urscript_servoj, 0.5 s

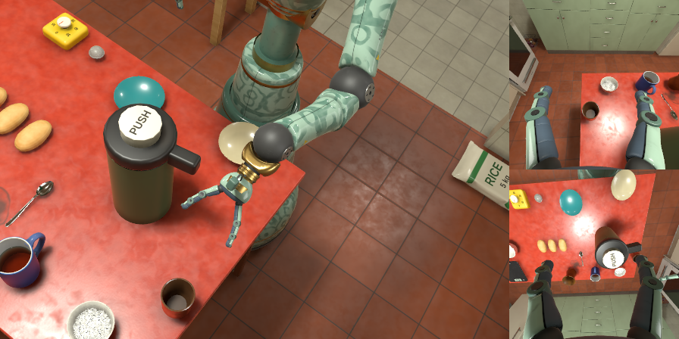R joints 114 33 -93 96 110 -98 -26, 386 -83 1274, 0 0 -100, 0 100 0, 83, tips 0 -50 96, 0 49 97. L joints 40 21 -19 76 21 -48 99, 600 207 1098, 86 -8 -50, -9 -100 0, 83, tips 0 50 96, 0 -49 97. Torso joints 549. Camera 936 370 1918, -49 -17 -85, -56 81 16
servoj([1.9812, 0.5780, -1.6179, 1.6740, 1.9118, -1.7018, -0.4598]) # right
rq_move(0) # right
set_thumb([0.000, -0.050, 0.096]) # right
set_index([0.000, 0.049, 0.097]) # right
servoj([0.6971, 0.3722, -0.3280, 1.3191, 0.3708, -0.8406, 1.7272]) # left
rq_move(0) # left
set_thumb([0.000, 0.050, 0.096]) # left
set_index([0.000, -0.049, 0.097]) # left
set_torso([0.549])

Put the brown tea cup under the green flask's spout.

servoj([1.8793, 0.5765, -1.4603, 1.6787, 1.8371, -1.8027, -0.4242]) # right
servoj([0.6773, 0.2993, -0.2110, 1.3342, 0.3367, -0.8792, 1.6249]) # left
set_torso([0.513])
